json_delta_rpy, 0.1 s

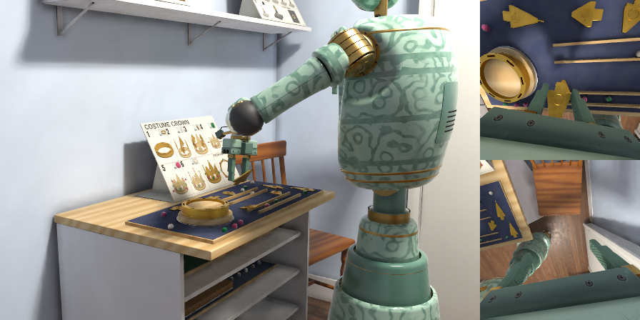R 351 -448 370, 0 0 -100, 0 -100 0, 110. L 429 195 112, -1 14 -99, -29 -95 -13, 43. Base. Camera -443 1532 438, 54 -83 -17, -84 -54 0

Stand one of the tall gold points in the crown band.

{"left": {"position": {"x": 0.1, "y": 7.4, "z": 2.0}, "rotation": {"roll": 2.4, "pitch": 1.4, "yaw": -7.8}, "grip": 0.30}}
